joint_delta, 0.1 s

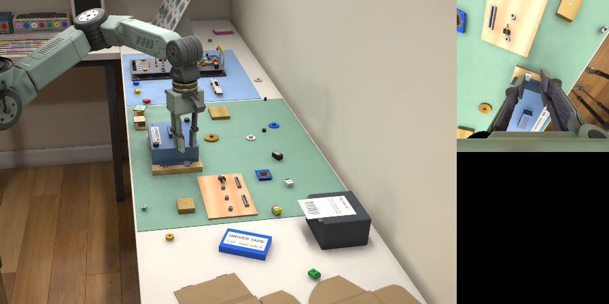R joints -46 109 84 103 69 90 11, 705 -79 883, 0 -3 -100, -93 -36 1, 27. Torso joints 568. Base. Camera 542 -1400 1578, 18 86 -48, 98 -19 2

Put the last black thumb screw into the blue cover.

R517508521480499481278500 B500500500
